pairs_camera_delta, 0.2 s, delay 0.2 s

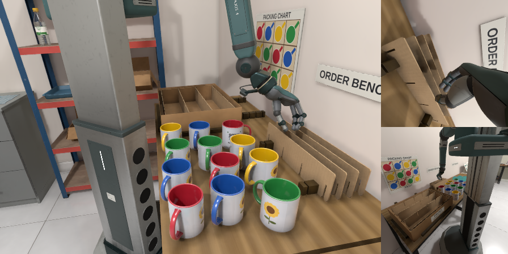R 319 -1 729, 14 98 -12, 98 -12 16, 18, tips 15 30 124, 21 63 125, 4 63 125. Base. Camera 442, -5 -91 -41

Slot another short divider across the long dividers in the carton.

position x=+7 y=+13 z=-24 rotation rx=-0.3 ry=+1.8 rz=+0.7 grip=+1 thumb thumb_x=+0 thumb_y=+0 thumb_z=+1 index index_x=+0 index_y=+0 index_z=+0 middle middle_x=+0 middle_y=+0 middle_z=+0 | base forward=+0 left=+0 turn_left=+0.0
